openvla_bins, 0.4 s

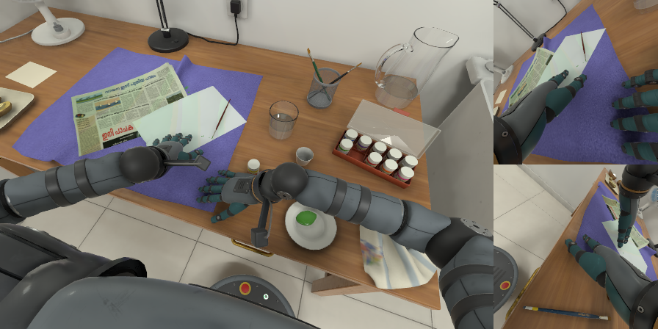R -17 113 561, 7 52 85, -93 -27 24, 49, tips 69 88 87, 35 146 93, 6 157 98, -23 148 93, -49 124 82. L -178 19 600, -3 55 84, 4 84 -55, 49, tips 69 -88 87, 35 -146 93, 5 -157 98, -23 -148 93, -49 -124 82. Camera 1281, 0 -53 -85

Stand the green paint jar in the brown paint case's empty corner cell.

128 128 128 128 128 128 123 128 128 128 128 128 128 128 128 128 128 128 128 128 128 128 132 135 139 128 129 131 130 128 128 128 128 128 128 128 128 128 128 128 128 128 128 128
